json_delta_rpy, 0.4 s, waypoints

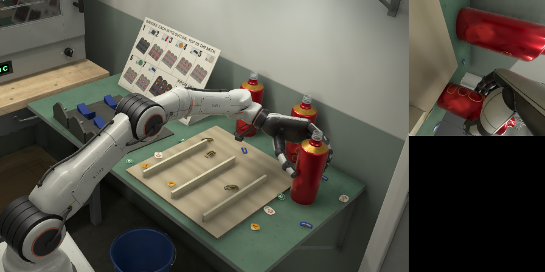R 840 -127 103, -21 -90 -38, 97 -23 0, 80, tips 21 13 177, 30 114 178, 6 114 178, -18 115 173, -39 113 155. Base. Camera -144 -826 949, 53 65 -55, 80 -60 7

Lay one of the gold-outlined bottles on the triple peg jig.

{"arm": {"position": {"x": -0.6, "y": 0.5, "z": 3.0}, "rotation": {"roll": 0.0, "pitch": -0.1, "yaw": 0.0}, "grip": 0.45, "thumb": {"thumb_x": 2.1, "thumb_y": 34.9, "thumb_z": -4.5}, "index": {"index_x": -1.0, "index_y": -16.8, "index_z": -2.3}, "middle": {"middle_x": -0.1, "middle_y": -9.8, "middle_z": -1.9}, "ring": {"ring_x": 0.6, "ring_y": -4.3, "ring_z": 0.0}}}
